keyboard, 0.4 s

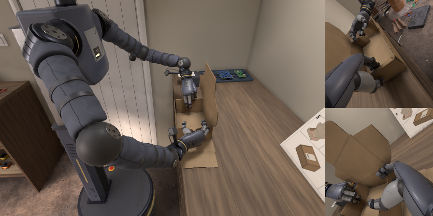R 112 497 619, 7 7 100, 100 -1 -7, 63, tips 15 8 125, 24 85 126, 6 86 125, -10 41 66, -21 39 59. L 113 534 841, 14 99 0, -1 0 100, 16, tips 15 -42 123, 23 -73 125, 6 -73 124, -10 -43 56, -22 -41 51. Base. Camera 1439, -3 55 83, 100 5 0

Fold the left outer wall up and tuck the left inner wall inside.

L> d1 r6 x15
